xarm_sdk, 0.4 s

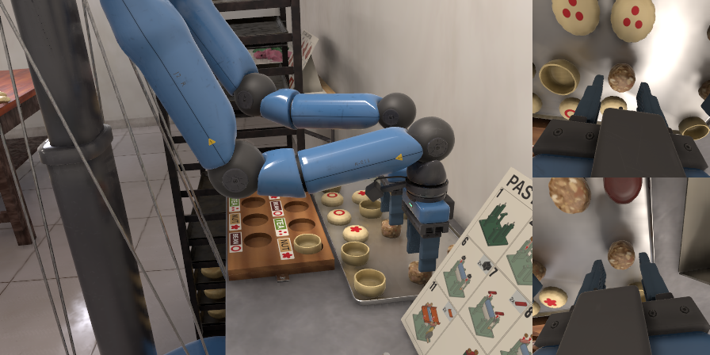R 533 -241 57, 0 0 -100, 0 -100 0, 50. L 531 -77 58, 0 0 -100, 0 -100 0, 49. Base. Camera 242 -934 544, 3 91 -40, 100 -6 -7
right.set_servo_cartesian([532.9, -241.4, 56.6, -180.0, -0.1, 0.1])
right.set_gripper_position(449)
left.set_servo_cartesian([530.5, -76.6, 57.6, -179.8, -0.2, 0.1])
left.set_gripper_position(447)
base.move(0.0, 0.0, 0.0)

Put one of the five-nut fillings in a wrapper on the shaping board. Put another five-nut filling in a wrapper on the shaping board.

right.set_servo_cartesian([533.4, -241.8, 49.4, -180.0, -0.1, 0.1])
right.set_gripper_position(421)
left.set_servo_cartesian([530.7, -77.5, 50.6, -179.9, -0.2, 0.1])
left.set_gripper_position(420)
